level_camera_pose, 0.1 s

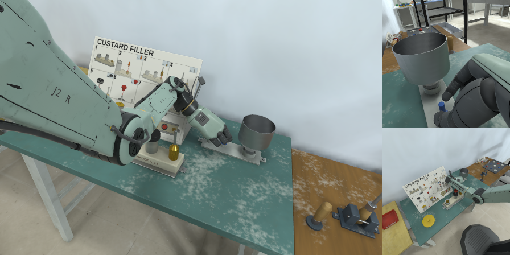R 179 484 641, 57 75 34, 52 -1 -85, 11, tips 20 35 149, 21 77 150, 8 53 89, -14 48 80. Camera 545, 7 58 81, 99 -11 0
R545621410557575534552499415011t500500500i500500500m500500500r500500500

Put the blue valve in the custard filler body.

R545621410557575535553499415003t500507499i500496500
